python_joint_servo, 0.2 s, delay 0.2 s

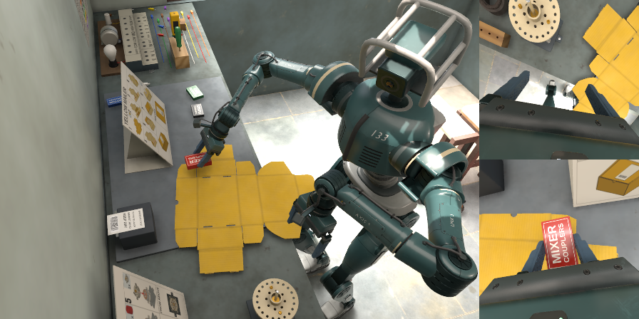R joints 47 73 -60 113 46 -62 57, 499 -368 80, 56 -9 -82, -17 -99 -1, 54. L joints 102 46 -90 121 91 -90 75, 410 150 223, 20 -1 -98, -1 -100 1, 110. Torso joints 429. Base. Camera 845 547 1148, -33 -58 -74, -88 48 2
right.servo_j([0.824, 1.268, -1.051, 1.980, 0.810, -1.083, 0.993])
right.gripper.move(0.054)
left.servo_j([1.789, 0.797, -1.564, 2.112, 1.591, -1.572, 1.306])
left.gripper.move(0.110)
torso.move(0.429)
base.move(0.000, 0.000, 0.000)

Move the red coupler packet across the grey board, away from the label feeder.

right.servo_j([0.824, 1.268, -1.050, 1.980, 0.810, -1.084, 0.993])
right.gripper.move(0.044)
left.servo_j([1.789, 0.798, -1.564, 2.113, 1.591, -1.572, 1.307])
base.move(0.000, 0.000, -0.228)
